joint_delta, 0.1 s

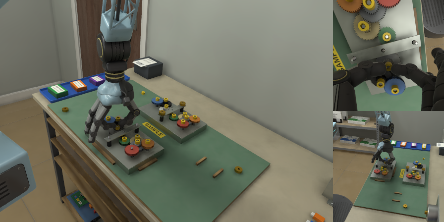R joints 13 46 29 124 -59 30 -88, 555 76 67, -4 -9 -99, -88 47 -1, 9, tips 0 -17 156, 30 95 176, 0 15 158, -30 95 176. Torso joints 557. Camera 47 -420 596, 72 44 -54, 57 -82 10

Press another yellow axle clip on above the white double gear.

R498504498499500500500491t500518490i500500500m500470483r500500500 T498
